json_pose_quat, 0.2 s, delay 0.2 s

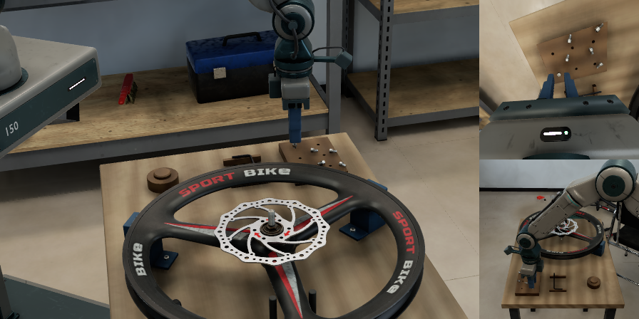R 613 179 50, 0 0 -100, 42 -91 0, 20. Camera 1099 -1018 745, -39 77 -50, 90 42 -5
{"arm": {"position": [0.613, 0.179, 0.050], "rotation": [0.001, 0.977, 0.215, -0.001], "gripper": 0.020}}

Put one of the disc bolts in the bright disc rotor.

{"arm": {"position": [0.614, 0.180, 0.031], "rotation": [-0.001, 0.977, 0.215, -0.005], "gripper": 0.017}}
